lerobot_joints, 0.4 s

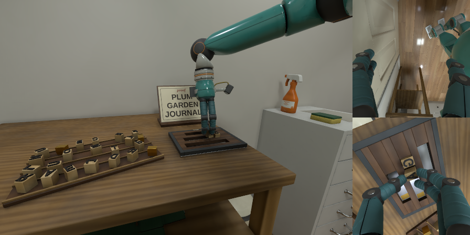R joints 70 95 -65 96 106 -82 -114, 406 -449 39, -20 10 -98, -64 74 20, 14, tips 0 -17 145, 12 17 147, -12 13 146. L joints -42 95 105 140 -47 108 -64, 193 339 275, 1 0 -100, -50 -87 -1, 126, tips 0 75 145, 12 -74 147, -12 -74 147. Torso joints 436. Base. Head -46 16. Camera 169 -67 201, 67 -69 -27, -72 -70 0
{"right_j1.pos": 70.3, "right_j2.pos": 94.7, "right_j3.pos": -64.8, "right_j4.pos": 96.4, "right_j5.pos": 105.8, "right_j6.pos": -82.0, "right_j7.pos": -113.6, "right_grip.pos": 11, "right_thumb_x.pos": 0.0, "right_thumb_y.pos": -16.7, "right_thumb_z.pos": 145.1, "right_index_x.pos": 11.5, "right_index_y.pos": 17.0, "right_index_z.pos": 146.9, "right_middle_x.pos": -11.5, "right_middle_y.pos": 12.6, "right_middle_z.pos": 145.7, "left_j1.pos": -42.4, "left_j2.pos": 95.1, "left_j3.pos": 104.9, "left_j4.pos": 139.7, "left_j5.pos": -47.4, "left_j6.pos": 108.4, "left_j7.pos": -64.1, "left_grip.pos": 100, "left_thumb_x.pos": 0.0, "left_thumb_y.pos": 75.1, "left_thumb_z.pos": 145.4, "left_index_x.pos": 11.5, "left_index_y.pos": -74.1, "left_index_z.pos": 146.5, "left_middle_x.pos": -11.5, "left_middle_y.pos": -74.1, "left_middle_z.pos": 146.5, "t1.pos": 436.1, "forward.pos": 0.0, "left.pos": 0.0, "turn_left.pos": 0.0, "pan.pos": -45.8, "tilt.pos": 15.8}

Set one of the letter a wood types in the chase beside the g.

{"right_j1.pos": 67.9, "right_j2.pos": 99.9, "right_j3.pos": -64.7, "right_j4.pos": 105.9, "right_j5.pos": 99.7, "right_j6.pos": -73.3, "right_j7.pos": -107.9, "right_grip.pos": 0, "right_thumb_x.pos": 0.0, "right_thumb_y.pos": -14.6, "right_thumb_z.pos": 144.3, "right_index_x.pos": 11.5, "right_index_y.pos": 12.2, "right_index_z.pos": 145.6, "right_middle_x.pos": -11.5, "right_middle_y.pos": 12.5, "right_middle_z.pos": 145.7, "left_j1.pos": -42.4, "left_j2.pos": 95.1, "left_j3.pos": 104.9, "left_j4.pos": 139.7, "left_j5.pos": -47.4, "left_j6.pos": 108.4, "left_j7.pos": -64.0, "left_grip.pos": 100, "left_thumb_x.pos": 0.0, "left_thumb_y.pos": 75.2, "left_thumb_z.pos": 145.4, "left_index_x.pos": 11.5, "left_index_y.pos": -74.1, "left_index_z.pos": 146.5, "left_middle_x.pos": -11.5, "left_middle_y.pos": -74.1, "left_middle_z.pos": 146.5, "t1.pos": 436.1, "forward.pos": 0.0, "left.pos": -0.1, "turn_left.pos": 0.0, "pan.pos": -45.8, "tilt.pos": 15.8}
